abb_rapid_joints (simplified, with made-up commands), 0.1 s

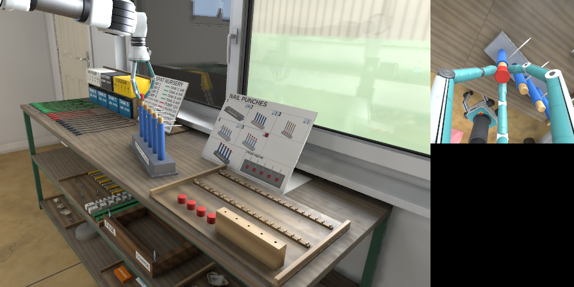R joints 70 63 -69 68 80 -89 156, 576 -618 235, 0 -1 -100, -89 -46 1, 20, tips 0 -16 198, 14 8 199, -14 9 198. Torso joints 489. Base. Camera -775 -554 509, 90 -27 -34, -27 -96 4
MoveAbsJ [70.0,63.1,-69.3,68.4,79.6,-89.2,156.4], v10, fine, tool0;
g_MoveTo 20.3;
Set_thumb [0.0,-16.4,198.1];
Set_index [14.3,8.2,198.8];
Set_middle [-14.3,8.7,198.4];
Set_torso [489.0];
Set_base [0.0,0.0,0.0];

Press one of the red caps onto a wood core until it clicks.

MoveAbsJ [69.3,62.9,-69.4,68.1,79.2,-88.5,156.3], v40, fine, tool0;
g_MoveTo 5.5;
Set_thumb [0.0,3.7,191.0];
Set_index [-13.9,-9.6,185.2];
Set_middle [14.3,-6.5,184.7];
Set_base [0.0,0.2,0.0];
